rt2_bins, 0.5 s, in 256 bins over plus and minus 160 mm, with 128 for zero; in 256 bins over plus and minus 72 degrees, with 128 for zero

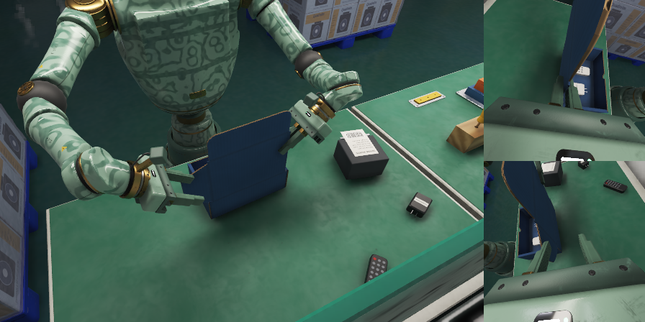R 605 -168 1018, -1 76 -65, 100 0 -2, 54. L 552 92 983, -1 -77 -64, -100 1 0, 6. Base. Camera 1015 -239 1536, -62 29 -73, 43 90 -1

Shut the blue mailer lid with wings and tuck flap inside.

0 92 142 107 128 128 128 129 128 128 128 128 128 128 255 128 128 128
